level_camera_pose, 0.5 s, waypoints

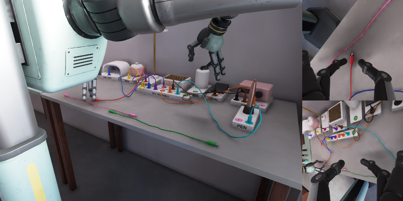R 183 158 760, -22 84 50, 74 48 -47, 39, tips 0 -30 145, 23 102 129, 0 28 147, -23 102 129. L -305 358 941, 1 100 -2, -10 2 99, 27, tips 0 23 145, 23 -103 129, 0 -22 147, -23 -102 129. Base. Camera 1180, 0 39 92, 100 1 0
R546539440478584550574548453039t500500500i500500500m500500500r500500500 L424590485501600498490502599027t500500500i500500500m500500500r500500500 B500500500

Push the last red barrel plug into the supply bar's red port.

R546540440477584550574548453040t500499500r500499501 Lt500500501r500500499
